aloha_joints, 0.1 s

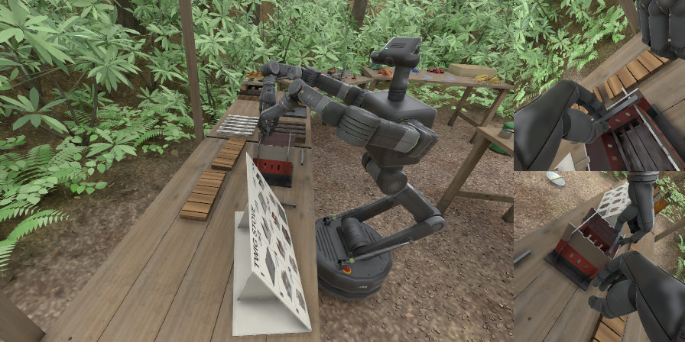R joints 113 41 -91 78 127 -77 -48, 538 -154 218, -1 0 -100, 8 100 0, 15, tips 15 32 125, 21 62 126, 5 61 125, -12 62 121, -28 64 109. L joints 117 24 -94 95 73 -73 63, 563 20 210, 5 0 -100, -97 23 -4, 3, tips 15 -38 125, 23 -56 126, 7 -56 126, -10 -43 56, -22 -42 51. Torso joints 207. Base. Camera 653 953 644, -4 -83 -56, -100 3 4
[2.042, 0.419, -1.642, 1.665, 1.277, -1.269, 1.093, 0.03, 0.015, -0.038, 0.125, 0.023, -0.056, 0.126, 0.007, -0.056, 0.126, -0.010, -0.043, 0.056, -0.022, -0.042, 0.051, 1.975, 0.717, -1.590, 1.360, 2.218, -1.337, -0.843, 0.15, 0.015, 0.032, 0.125, 0.021, 0.062, 0.126, 0.005, 0.061, 0.125, -0.012, 0.062, 0.121, -0.028, 0.064, 0.109, 0.207, 0.000, 0.000, 0.000]

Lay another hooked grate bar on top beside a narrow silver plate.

[2.039, 0.422, -1.643, 1.670, 1.273, -1.266, 1.095, 0.00, 0.016, -0.055, 0.119, 0.022, -0.048, 0.123, 0.006, -0.046, 0.121, -0.010, -0.043, 0.056, -0.022, -0.042, 0.051, 1.975, 0.717, -1.590, 1.360, 2.218, -1.337, -0.842, 0.15, 0.015, 0.032, 0.125, 0.021, 0.062, 0.126, 0.005, 0.062, 0.125, -0.012, 0.062, 0.121, -0.028, 0.064, 0.109, 0.207, 0.000, 0.000, 0.000]
